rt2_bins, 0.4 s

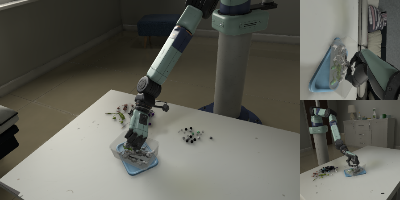R 692 418 53, 63 -2 -78, 3 100 0, 3, tips 18 33 107, 19 58 108, 6 44 67, -10 42 60, -21 40 54. Camera 732 1069 684, -17 -81 -55, -96 27 -10

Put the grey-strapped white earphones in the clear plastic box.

0 128 128 128 128 128 128 216 128 119 130 127 139 129 128 126 133 128 128 131 128 127 131
